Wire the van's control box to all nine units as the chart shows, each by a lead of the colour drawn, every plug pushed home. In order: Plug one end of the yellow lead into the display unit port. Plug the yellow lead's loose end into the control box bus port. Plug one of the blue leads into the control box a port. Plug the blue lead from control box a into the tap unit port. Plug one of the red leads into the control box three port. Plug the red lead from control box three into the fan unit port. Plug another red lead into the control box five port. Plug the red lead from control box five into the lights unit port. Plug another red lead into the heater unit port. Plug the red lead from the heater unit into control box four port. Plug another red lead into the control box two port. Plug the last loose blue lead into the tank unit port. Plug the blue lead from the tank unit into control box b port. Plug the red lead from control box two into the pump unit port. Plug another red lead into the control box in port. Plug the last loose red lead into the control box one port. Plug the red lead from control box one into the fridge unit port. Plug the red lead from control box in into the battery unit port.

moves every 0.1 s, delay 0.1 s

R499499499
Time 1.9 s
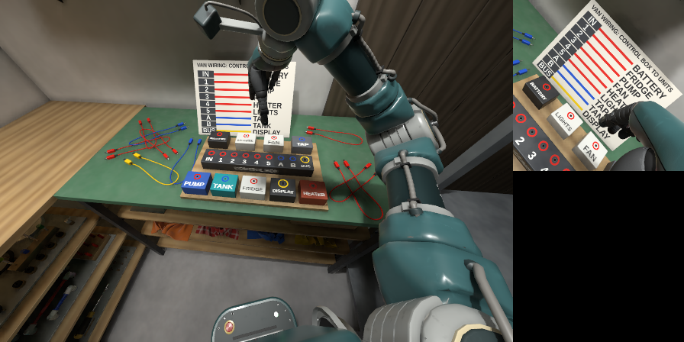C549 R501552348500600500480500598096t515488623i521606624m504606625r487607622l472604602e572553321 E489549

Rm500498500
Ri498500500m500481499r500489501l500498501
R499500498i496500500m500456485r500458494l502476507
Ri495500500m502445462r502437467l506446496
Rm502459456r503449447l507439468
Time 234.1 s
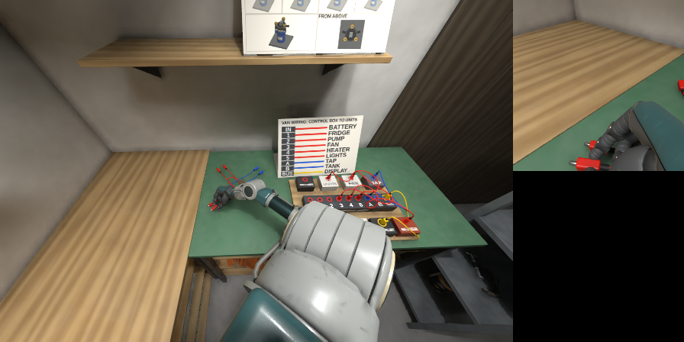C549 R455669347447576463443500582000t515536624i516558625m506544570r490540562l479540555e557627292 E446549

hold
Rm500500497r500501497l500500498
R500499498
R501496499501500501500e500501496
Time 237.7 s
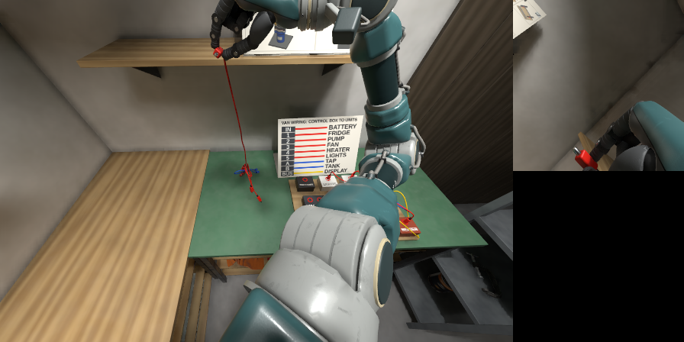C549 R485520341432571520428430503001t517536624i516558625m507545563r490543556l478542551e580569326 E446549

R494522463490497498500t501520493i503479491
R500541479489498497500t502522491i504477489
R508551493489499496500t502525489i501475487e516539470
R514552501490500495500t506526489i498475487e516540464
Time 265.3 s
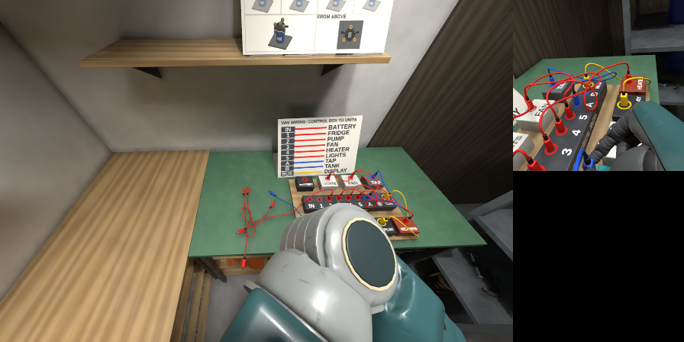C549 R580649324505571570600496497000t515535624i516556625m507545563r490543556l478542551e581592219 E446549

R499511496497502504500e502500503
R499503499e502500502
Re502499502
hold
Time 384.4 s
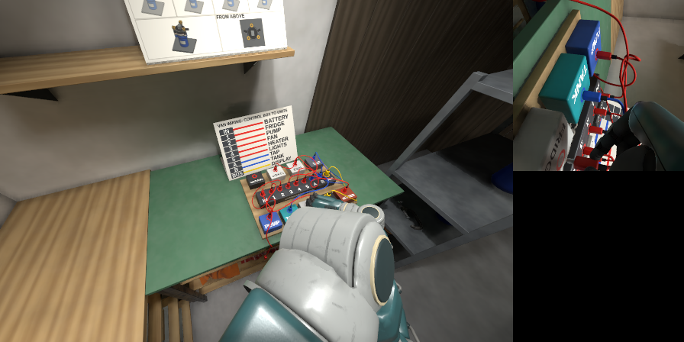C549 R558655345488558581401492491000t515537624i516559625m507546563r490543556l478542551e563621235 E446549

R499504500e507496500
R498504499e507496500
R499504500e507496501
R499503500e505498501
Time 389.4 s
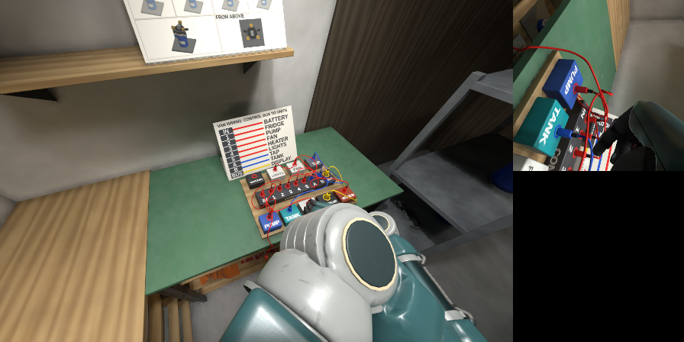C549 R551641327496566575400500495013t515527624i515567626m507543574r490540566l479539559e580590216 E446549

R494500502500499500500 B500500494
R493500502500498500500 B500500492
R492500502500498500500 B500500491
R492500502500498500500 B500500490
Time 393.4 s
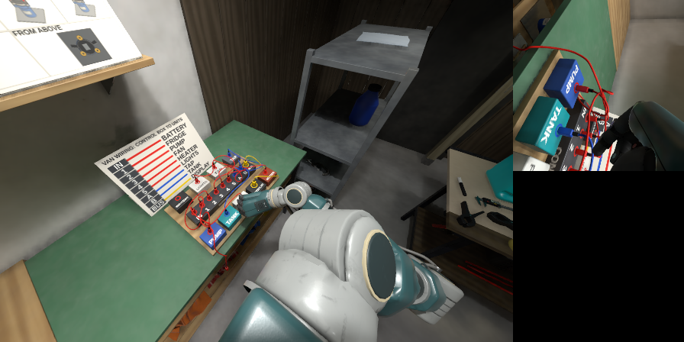C549 R489641334456566561419500441013t515527624i515566626m507543574r490540566l479539559e587609265 E446549

R488499497500497500500 B500500485
R489499498500497500500 B500500486
R490500498500497500500 B500500487
R491500497 B500500488
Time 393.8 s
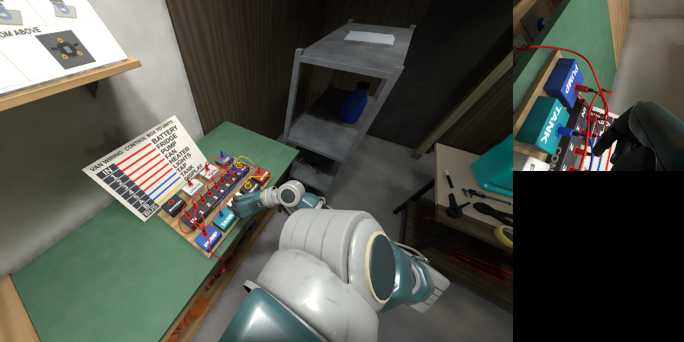C549 R484641333453566559422500438013t515527624i515566626m507543574r490540566l479539559e585611269 E446549

R492500497500498500500 B500500489
R493500497500498500500 B500500491
R494500498500498500500 B500500493
R494500498 B500500494
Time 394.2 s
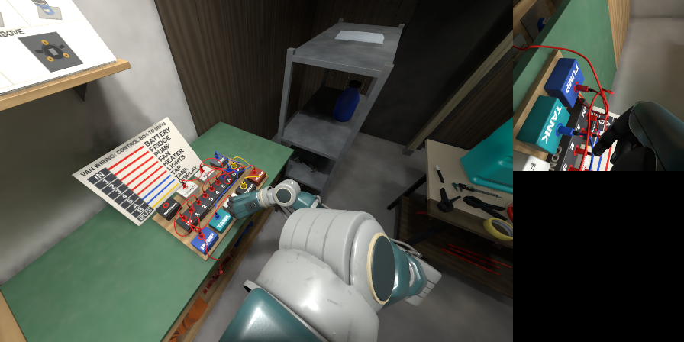C549 R481641332451566558424500436013t515527624i515566626m507543574r490540566l479539559e584612272 E446549

R495500499500499500500 B500500494
R497499499 B500500496
R498499499 B500500498
R498500499
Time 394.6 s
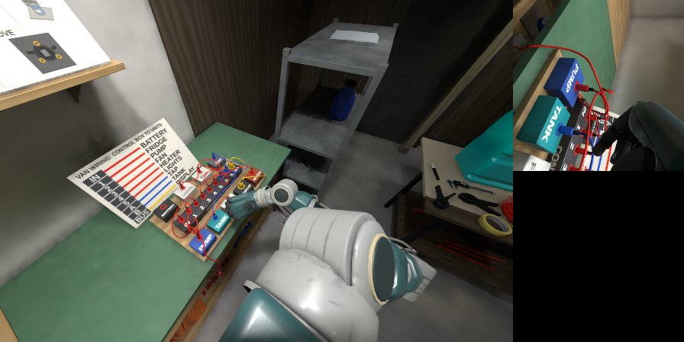C549 R479641331450566557425500434013t515527624i515566626m507543574r490540566l479539559e584613273 E446549

hold
R499500499
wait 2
R500504490
R501509480499500499500
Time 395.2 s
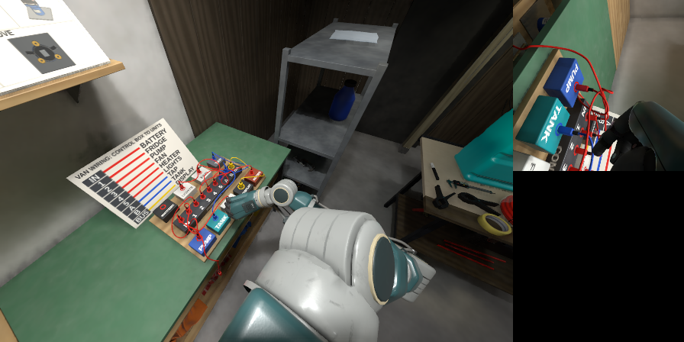C549 R479641331450566557425500434013t515527624i515566626m507543574r490540566l479539559e583613273 E446549

R503516467499499498500
R503522458499499498500
R502526455498499498500
R501528457498499499500e500494464
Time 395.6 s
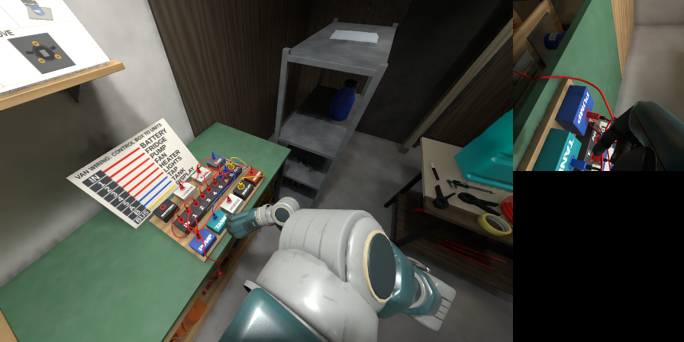C549 R480649316452568555425501434013t515527624i515566626m507543574r490540566l479539559e585611262 E446549

R499532460498499499500e497496467
R498536463e496498473
R496540467499499499500e495500480
R494542469499499499500e494503489
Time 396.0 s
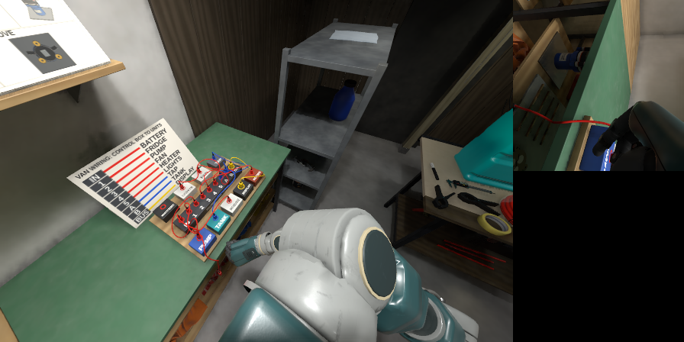C549 R480664299452570553426500433013t515527624i515566626m507543574r490540566l479539559e584609248 E446549

R492543472499499499500e498504506
R491544475
R490545478500499500500
R488546479500498500500
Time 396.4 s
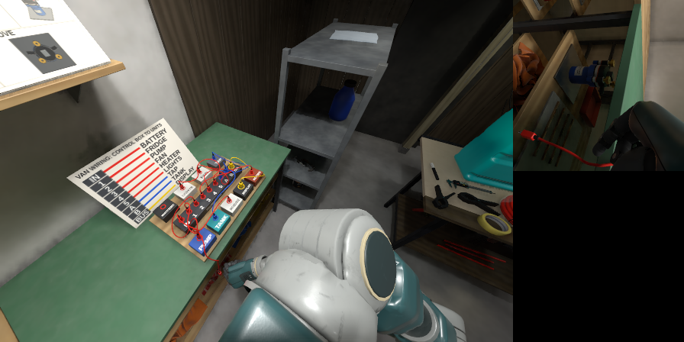C549 R477683287452570552426500432013t515527624i515566626m507543574r490540566l479539559e582611247 E446549

R483546485500498500500e482520516
R480543491500499501500e478523517
R482532496
R488520499
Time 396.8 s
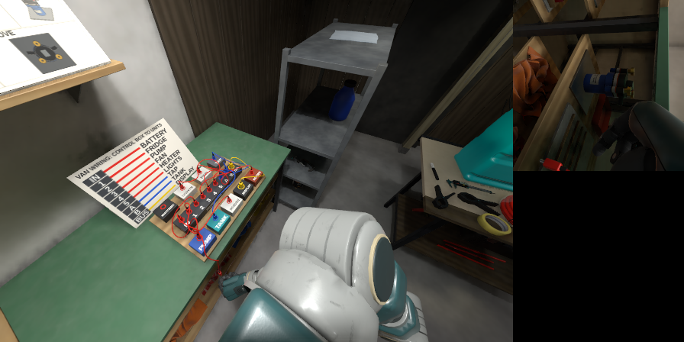C549 R470702282450570552428500431013t515527624i515566626m507543574r490540566l479539559e574620253 E446549

R493509500
hold
hold
R500500500501500500500
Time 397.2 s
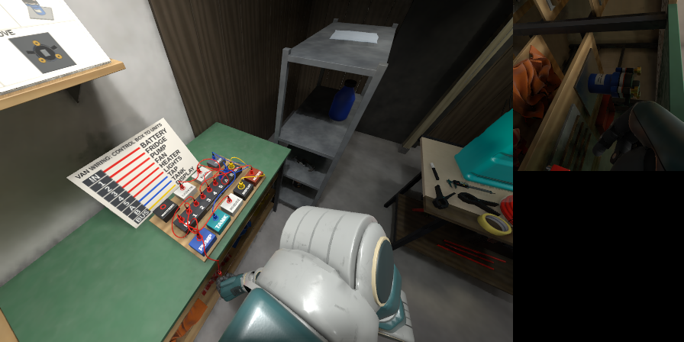C549 R467706282450570552428500431013t515527624i515566626m507543574r490540566l479539559e571623256 E446549

hold
hold
R494510505497497501500e492506513
R489521511495495502500
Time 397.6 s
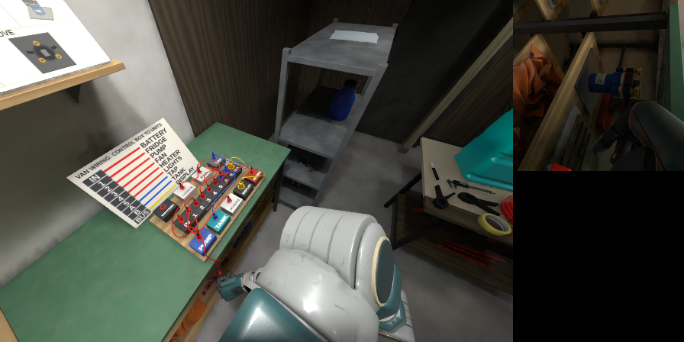C549 R467706282450570551428500430013t515527624i515566626m507543574r490540566l479539559e571623256 E446549

R486523515495495502500
R487521513496497502500
R489515509
R492509505500499500500
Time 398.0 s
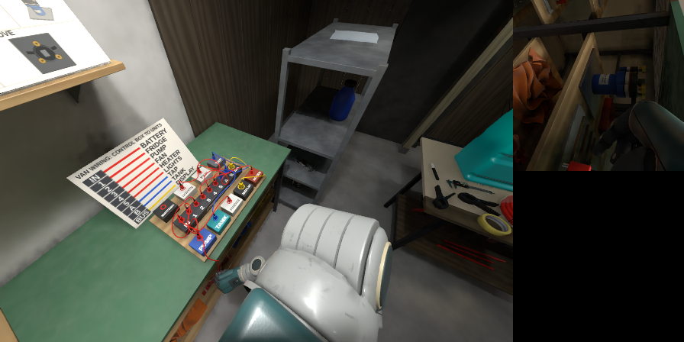C549 R462716287445571544433493427013t515527624i515566626m507543574r490540566l479539559e562629261 E446549

R496505503
R499502500
hold
hold
hold
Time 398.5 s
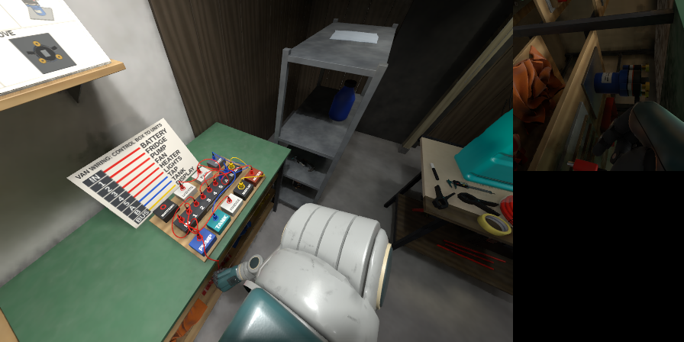C549 R460718288444571544433493426013t515527624i515566626m507543574r490540566l479539559e558631262 E446549

hold
R500500500
R501501500
hold
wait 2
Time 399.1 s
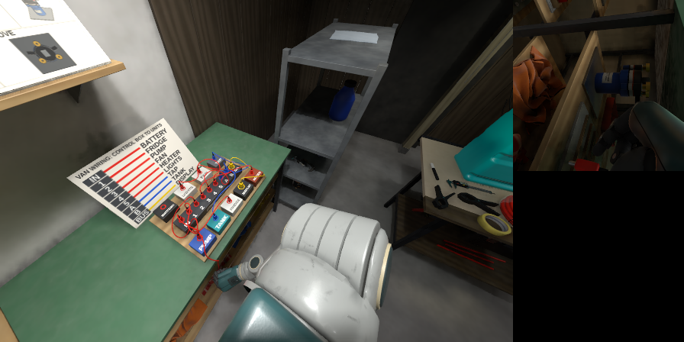C549 R461718288444571544433493426013t515527624i515566626m507543574r490540566l479539559e558631262 E446549

Rt500505500i501494500
R500501500
Rt500505500i501493500
R499500500t500504500i500494500
Rt500504500i500494500
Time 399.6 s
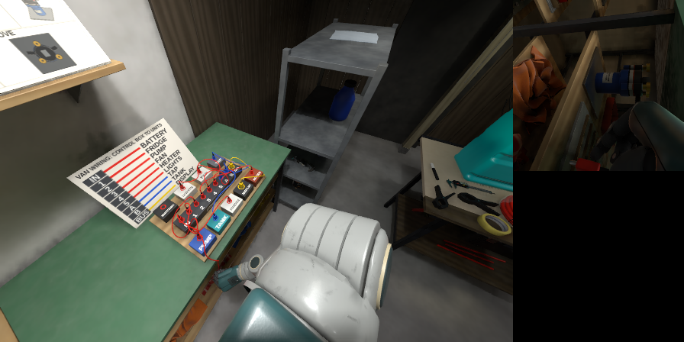C549 R461718289444571544433493426005t515532624i516560626m507543574r490540566l479539559e558631262 E446549

Rt500504500i501493500
R500500500t500505498i501493497
R500499500t502516494i503483492m500500498r500500497l500501498
R503495498t503526489i505475487m500500497l501500497
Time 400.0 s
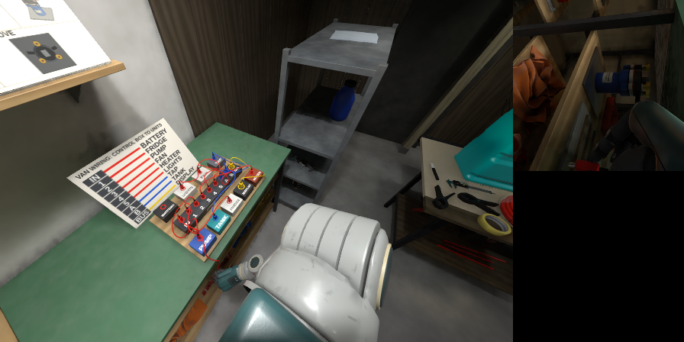C549 R461718289444571544433493426002t515533625i516556626m506543574r490540566l479539559e558631262 E446549

R507490495t503528488i505474487m500500497r500500497l501501497
R512482492m500500497r500500497l501501498
R514477490t504527488m500500497r500500497l501500498
R509484493m500500497r500500497l500500498
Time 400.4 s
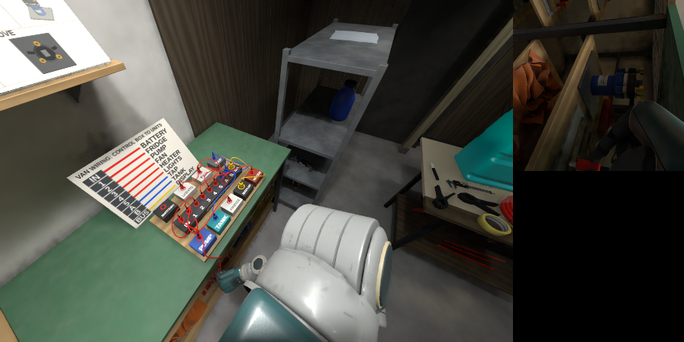C549 R465712286445571544433493426000t514535624i517556625m507544570r490540562l479540556e564628262 E446549

R503495497t504526489i505473487m500500497r500500497l500500498
hold
Rm500500497r500501497l500501498
R500498500
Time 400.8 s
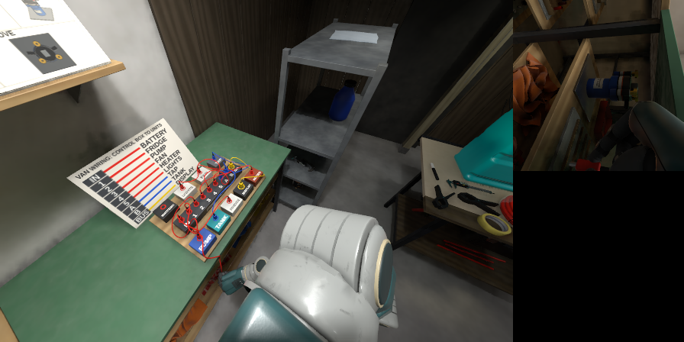C549 R466710285444571544433493426000t514535624i516556626m507544567r490540559l479540554e568626261 E446549

R504487498501502499500t504525489i505474487m500500497l500501498e513492509
R509475496501503497500e524484512
R511466496501503497500t504524490i505475488m500501498r499501499l500501499e526481503
R510461496501503498500e521482483
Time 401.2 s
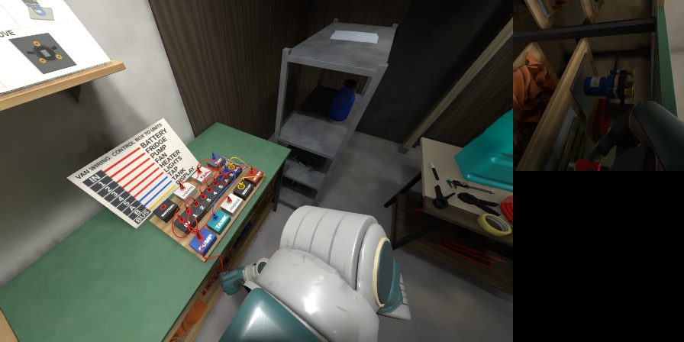C549 R469702284448572546431496428000t514535624i516556626m507544564r490541557l478541552e573622264 E446549

R508459499501503497500
R506458502501503496500r500502499
R505454507500503496500e505489470
R504450511497502497500e505491482
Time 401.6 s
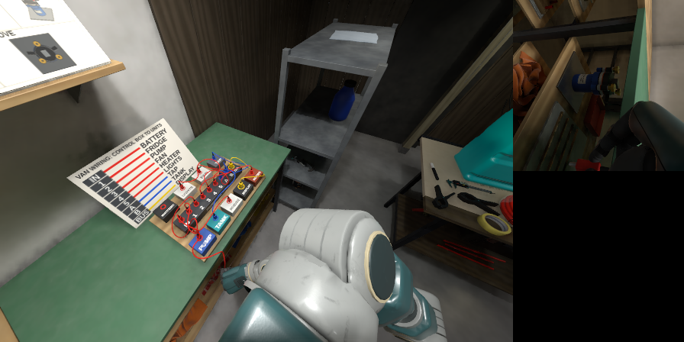C549 R473684285453574549428499431000t515535624i516556626m507545563r490543556l478542551e580615253 E446549

R501453515491498498500e506497511
R498459517486494498500e506502538
R495461519484492498500e502506552
R493460519484492497500e496507556
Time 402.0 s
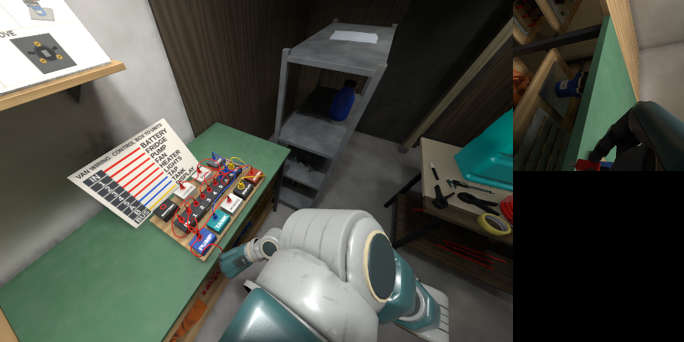C549 R474664291454582534431491428000t515535624i516556626m507545563r490543556l478542551e582613256 E446549

R490458520484493495500e489508560
R487456521484494493500e481507564
R484456523486495493500
R481456525488497493500
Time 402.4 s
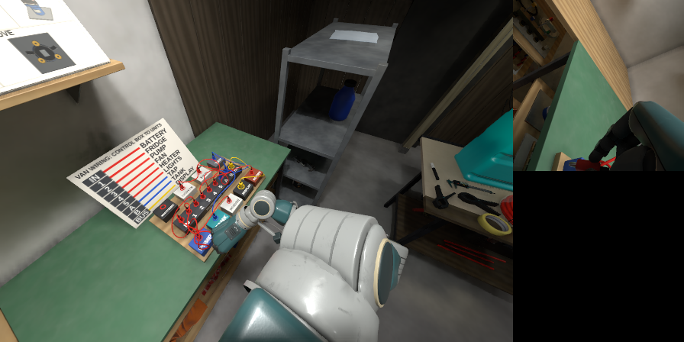C549 R470646299458590509437479425000t515535624i516556626m507545563r490543556l478542551e578617282 E446549

R477457526491500493500
R473460525495504494500
R469465525499508494500
R466469525502511494500e459495539
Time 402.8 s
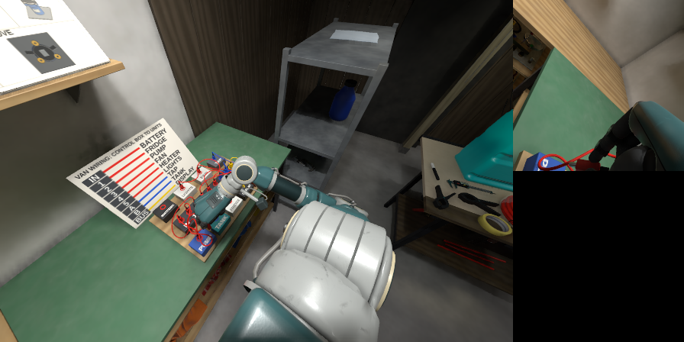C549 R460628310467595500433477429000t515535624i516556626m507545563r490543556l478542551e564616307 E446549

R464477524505513494500e458496532
R464485521507515494500e458495526
R466492518509515493500e460496520
R468496515510515493500e460498514
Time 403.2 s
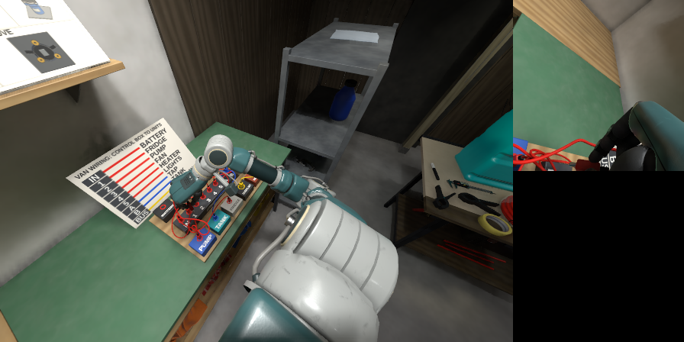C549 R445619321479597512419490442000t515535624i516556626m507545563r490543556l478542551e546614322 E446549

R469500512510515494500t505524490i505476488
R471503510510514494500
R472505509511514494500
R472506509511514495500
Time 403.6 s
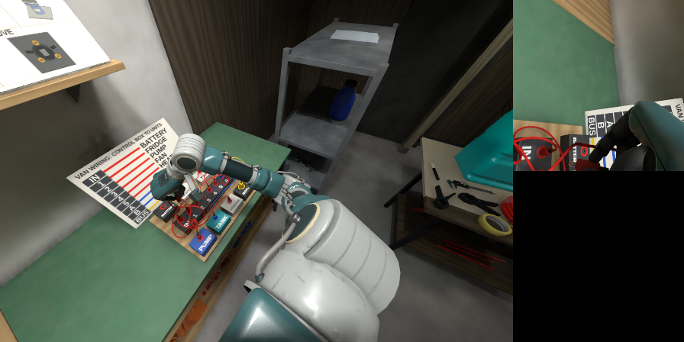C549 R432620328494595529408506461000t515535624i516556625m507545563r490543556l478542551e528613327 E446549

R473508508511514496500
R474510507512514496500
R474511507512514497500
R475511506511513498500
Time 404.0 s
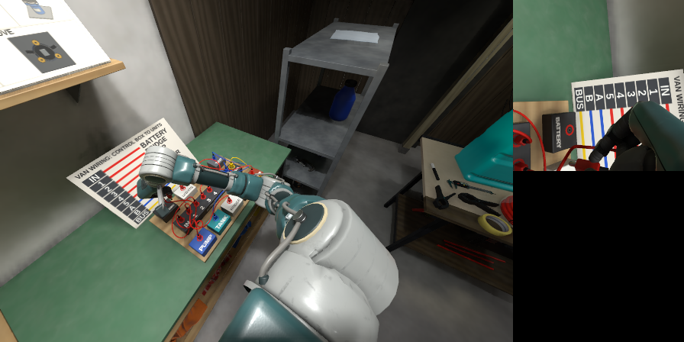C549 R421624333509589545403518484000t515535624i516556625m507545563r490543556l478542551e513613326 E446549

R485508503508507499500
R495503500503502500500
hold
hold
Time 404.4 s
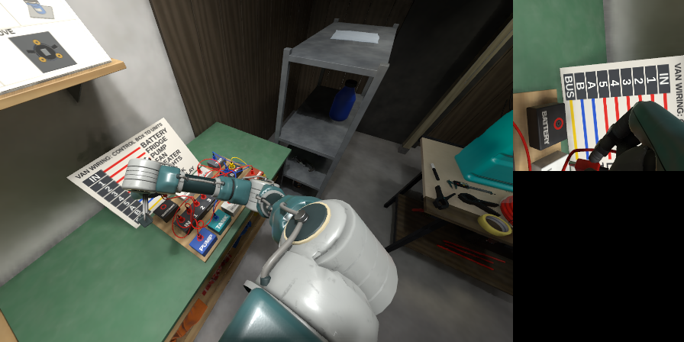C549 R416626335515585551402520495000t516535624i516556625m507545563r490543556l478542551e505613324 E446549

hold
hold
R500500497
hold
hold
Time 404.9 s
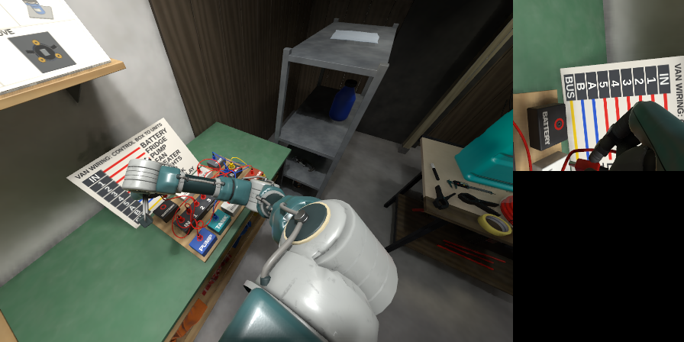C549 R416627335515585551402520495000t516535624i516556625m507545563r490543556l478542551e505613324 E446549

hold
R491506501506506500500
R481514504511512501500
R476520505513513502500
R476523506514512504500
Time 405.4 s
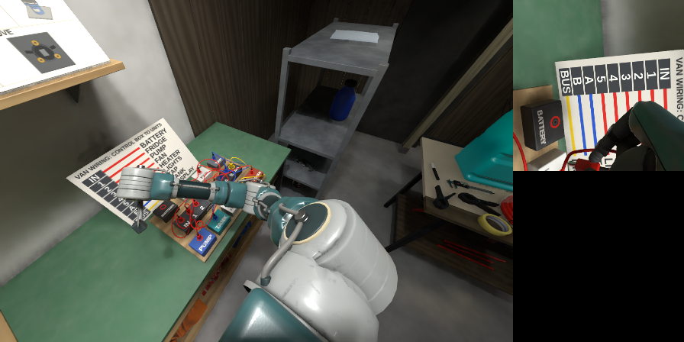C549 R412630336519581556402520505000t516535624i516556625m507545563r490543556l478542551e501614321 E446549

R479526506514512506500
R482530505513511508500
R485535503514507511500
R488538502514504512500
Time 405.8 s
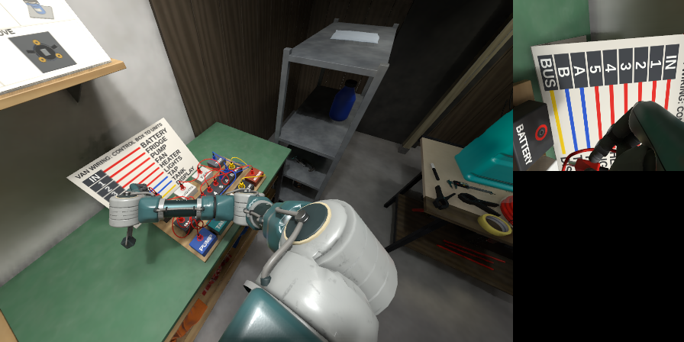C549 R403641339525571566404510526000t516535624i516556625m507545563r490543556l478542551e495617315 E446549

R493532501510500510500
R496522499507498508500
R499511499504498504500
hold
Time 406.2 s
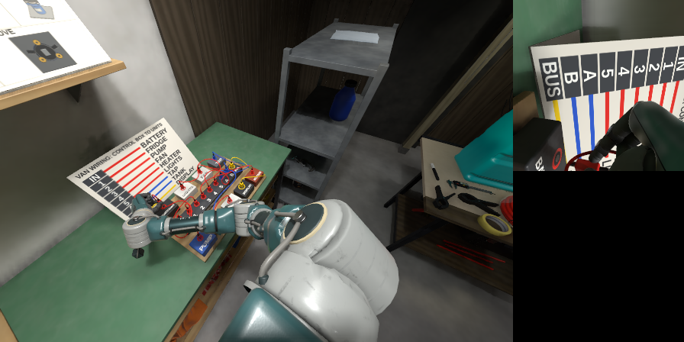C549 R399654341517563576404492528000t516535624i516556625m507545563r490543556l478542551e497622309 E446549

hold
hold
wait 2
R501499500
hold
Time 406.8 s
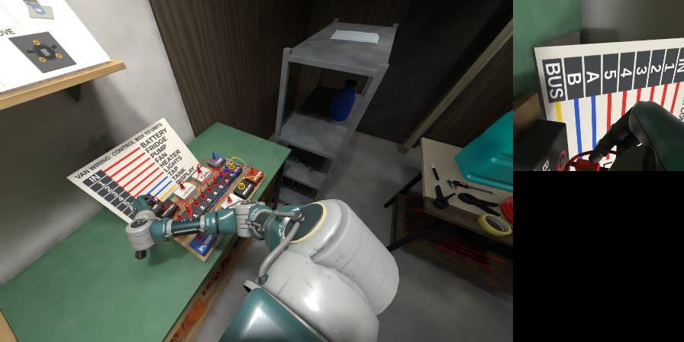C549 R399655341515562577404491527000t516535624i516556625m507545563r490543556l478542551e497622309 E446549

hold
hold
R499501498498500498500
R497503497496500496500
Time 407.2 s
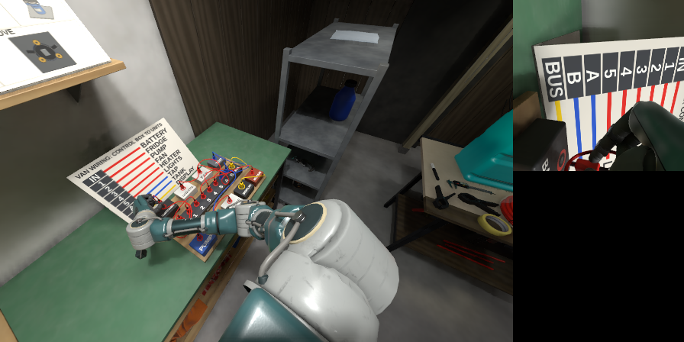C549 R399655341516563576404491527000t516535624i516556625m507545563r490543556l478542551e497622309 E446549

R498503497496500497500
R500503498
R501503499
R500504499
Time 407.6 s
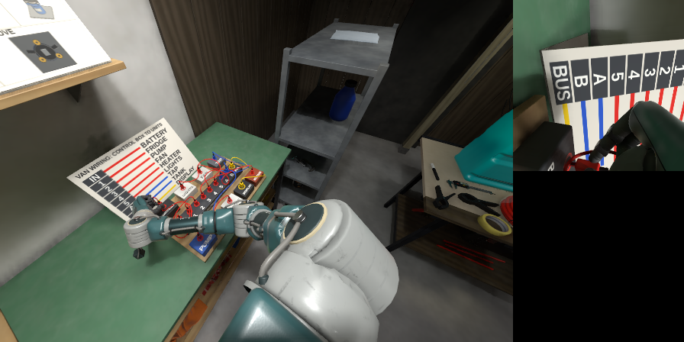C549 R399657340518565574404496527000t516535624i516556625m507545563r490543556l478542551e496622309 E446549

hold
hold
hold
R502500499500500504500
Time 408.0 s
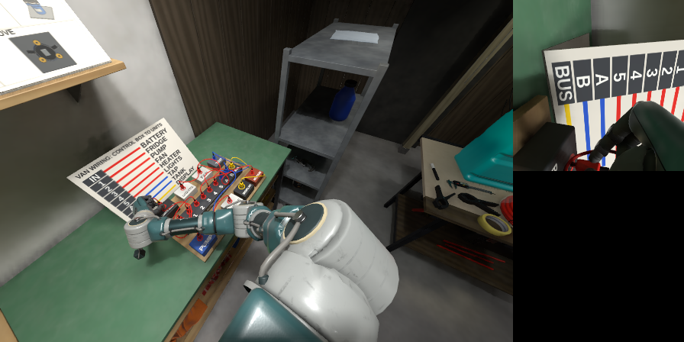C549 R398657340518565574404495527000t515535624i516556625m507545563r490543556l478542551e495622309 E446549

R504501499501500508500
hold
R501502499500500502500
R500503499t503524490i505474488
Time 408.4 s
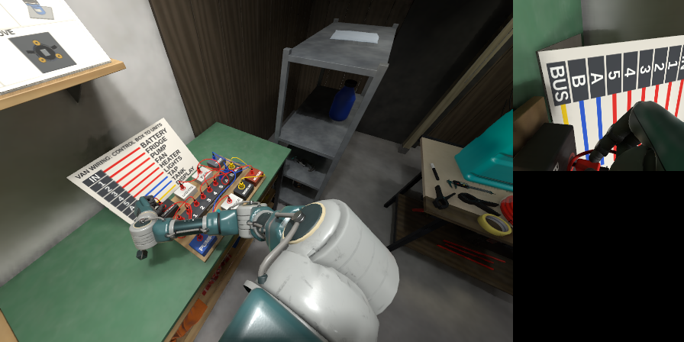C549 R399658341513566574404488527000t515535624i516556625m507545563r490543556l478542551e498623309 E446549

R501503499
R501504499
R501505500
R501505499
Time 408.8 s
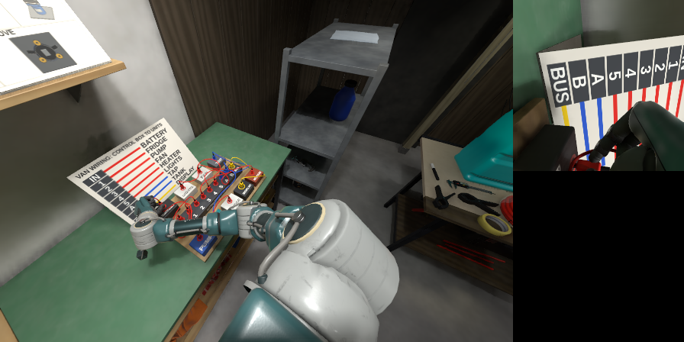C549 R399658341513566574405488527000t514536624i516556626m507545563r490543556l478542551e498623309 E446549

R502505499
R502506500
R502506500
R502507500
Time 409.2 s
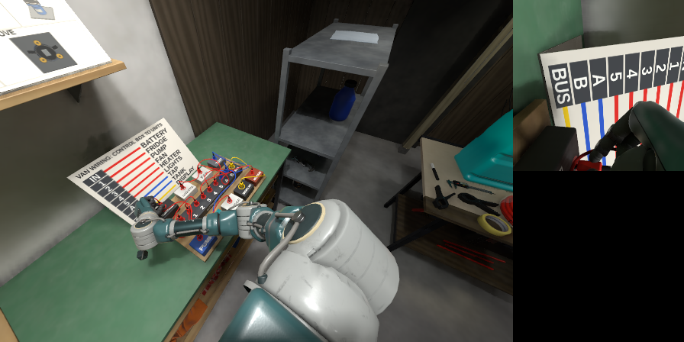C549 R398659341512566574405487527000t513536623i516556626m507545563r490543556l478542551e498623309 E446549

hold
R503508500
R503508500
R503509500
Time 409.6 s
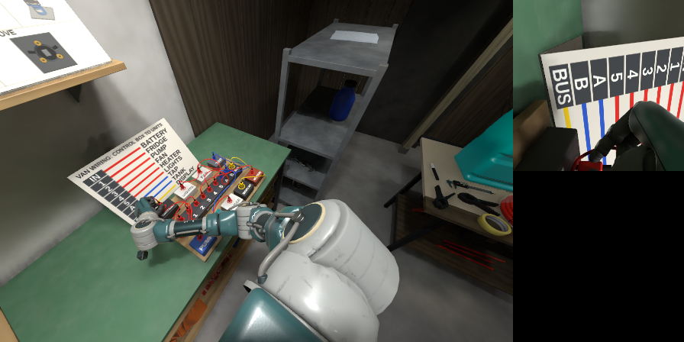C549 R398659341512566574405487527000t512536623i516556626m507545563r490543556l478542551e498623309 E446549

R503510500
hold
hold
hold
R504506501499500502500t508527489i506469485
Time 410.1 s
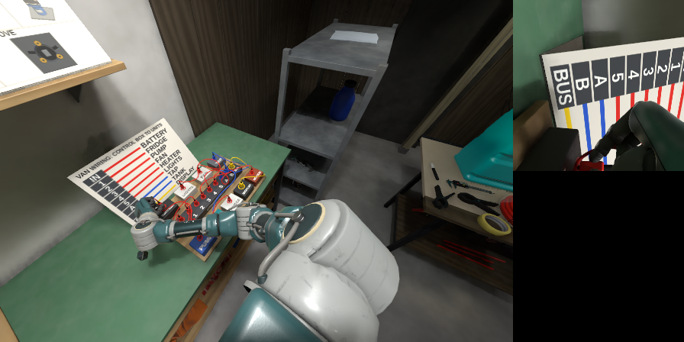C549 R398660341512566574405487527000t510537623i516557626m507545563r490543556l478542551e497624309 E446549

R505505501499500505500t508528488i506469484
R506504501500500506500i506468483
R506505500500501505500
R505506500500501503500
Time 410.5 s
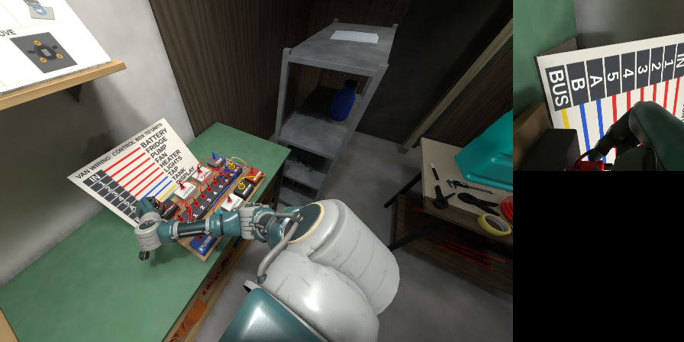C549 R399659341507567574406481527000t510538623i516557626m507545563r490543556l478542551e501624309 E446549

R504507500
R503507500
R503507500
R503507501
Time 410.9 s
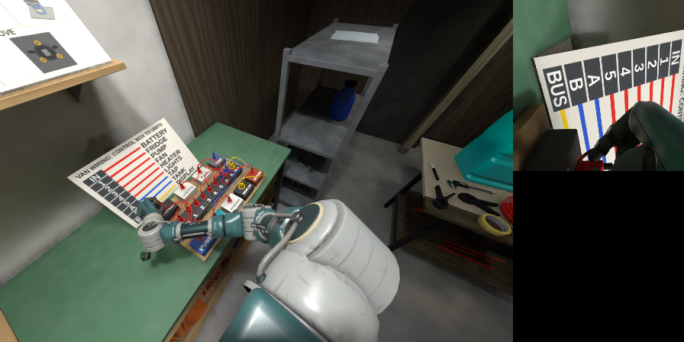C549 R399660340505567574406477527000t510538623i517557626m507545563r490543556l478542551e502625308 E446549

R503508501
R503509501
hold
R504510501
